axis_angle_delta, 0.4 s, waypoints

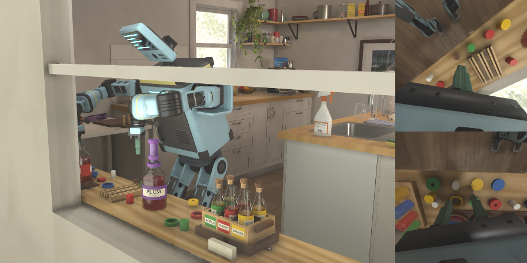R 331 -525 112, 0 0 -100, -25 97 0, 44. L 312 24 170, 0 0 -100, 77 64 0, 0. Base. Camera 1448 1529 599, -70 -69 -18, -70 71 0

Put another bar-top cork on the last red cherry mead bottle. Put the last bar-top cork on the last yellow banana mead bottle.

right position: 0.0 0.0 0.0
left position: 0.0 0.0 0.0; rotation: -0.42 0.89 -0.17 0.1
base: 0.0 -1.8 0.0
